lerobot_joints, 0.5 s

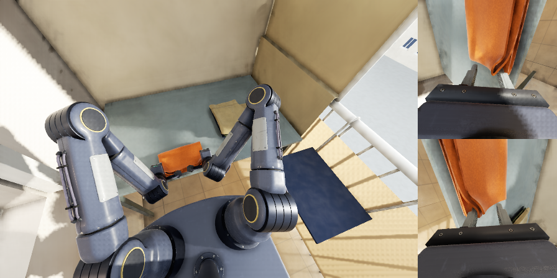R joints 15 67 27 138 27 -78 46, 411 -113 825, 71 0 -70, 70 0 71, 42. L joints -12 61 2 139 27 -67 73, 402 113 825, 71 0 -71, -71 0 -71, 46. Torso joints 540. Base. Camera 41 -23 1542, 54 -17 -83, -31 -95 0
{"right_j1.pos": 15.2, "right_j2.pos": 67.1, "right_j3.pos": 26.7, "right_j4.pos": 137.6, "right_j5.pos": 27.1, "right_j6.pos": -78.0, "right_j7.pos": 46.3, "right_grip.pos": 38, "left_j1.pos": -12.2, "left_j2.pos": 61.4, "left_j3.pos": 1.9, "left_j4.pos": 139.0, "left_j5.pos": 27.0, "left_j6.pos": -66.9, "left_j7.pos": 72.8, "left_grip.pos": 42, "t1.pos": 539.7, "forward.pos": 0.0, "left.pos": 0.0, "turn_left.pos": 0.0}

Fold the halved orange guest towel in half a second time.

{"right_j1.pos": 15.0, "right_j2.pos": 64.8, "right_j3.pos": 28.1, "right_j4.pos": 138.4, "right_j5.pos": 29.8, "right_j6.pos": -76.2, "right_j7.pos": 45.5, "right_grip.pos": 50, "left_j1.pos": -12.8, "left_j2.pos": 59.3, "left_j3.pos": 2.3, "left_j4.pos": 139.7, "left_j5.pos": 28.3, "left_j6.pos": -65.5, "left_j7.pos": 72.0, "left_grip.pos": 50, "t1.pos": 539.7, "forward.pos": 0.3, "left.pos": 0.0, "turn_left.pos": 0.0}
